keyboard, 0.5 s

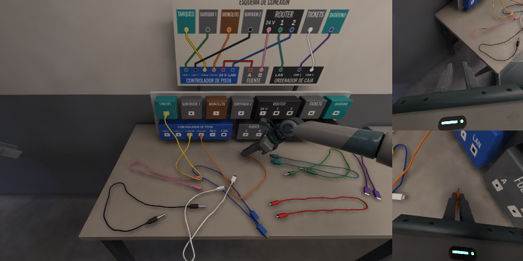R 242 567 591, -47 82 32, 56 0 83, 11. L -555 342 362, 33 82 47, 82 0 -57, 30. Base. Head 0 36. Camera 587, 0 59 81, 100 0 0

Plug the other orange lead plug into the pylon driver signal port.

R> a29 r90 s11 e20 x10
